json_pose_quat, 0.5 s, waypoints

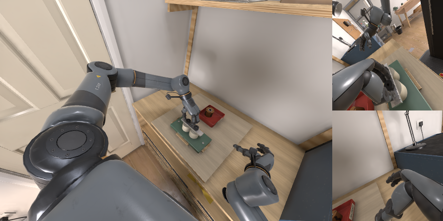R 491 -144 170, 70 41 -58, 50 -87 0, 85, tips 17 -4 124, 28 97 125, 6 97 124, -13 40 67. L 516 151 129, -1 0 -100, 26 97 0, 33, tips 17 -22 123, 26 -71 125, 6 -71 124, -13 -40 66. Base. Camera 115 45 639, 57 37 -73, 55 -84 0
{"right": {"position": [0.491, -0.144, 0.170], "rotation": [0.118, -0.859, -0.230, -0.441], "gripper": 0.085, "thumb": [0.017, -0.004, 0.124], "index": [0.028, 0.097, 0.125], "middle": [0.006, 0.097, 0.124], "ring": [-0.013, 0.040, 0.067]}, "left": {"position": [0.516, 0.151, 0.129], "rotation": [0.006, -0.131, -0.991, -0.001], "gripper": 0.033, "thumb": [0.017, -0.022, 0.123], "index": [0.026, -0.071, 0.125], "middle": [0.006, -0.071, 0.124], "ring": [-0.013, -0.040, 0.066]}, "base": [0.000, 0.000, 0.000]}

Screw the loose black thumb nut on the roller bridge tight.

{"right": {"position": [0.491, -0.145, 0.169], "rotation": [0.118, -0.860, -0.230, -0.441], "thumb": [0.017, -0.004, 0.123]}, "left": {"position": [0.517, 0.151, 0.128], "rotation": [0.004, -0.135, -0.991, 0.000], "gripper": 0.025, "thumb": [0.017, -0.026, 0.123], "index": [0.026, -0.066, 0.125], "middle": [0.006, -0.067, 0.124]}, "base": [0.000, 0.000, -0.001]}
